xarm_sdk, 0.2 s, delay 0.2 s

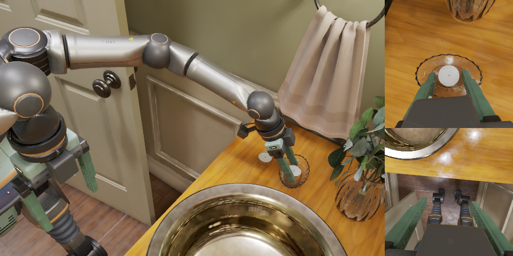R 408 50 297, 0 0 -100, 0 -100 0, 80. L 604 552 33, 47 17 -87, 35 -94 0, 47. Camera 756 -77 779, -44 56 -71, 79 61 0
right.set_servo_cartesian([407.7, 50.3, 296.9, -180.0, -0.1, 0.0])
right.set_gripper_position(850)
left.set_servo_cartesian([604.4, 551.6, 32.9, 179.8, -29.9, 20.3])
left.set_gripper_position(499)

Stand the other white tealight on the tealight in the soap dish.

left.set_servo_cartesian([587.6, 548.8, 54.2, 180.0, -29.5, 20.3])
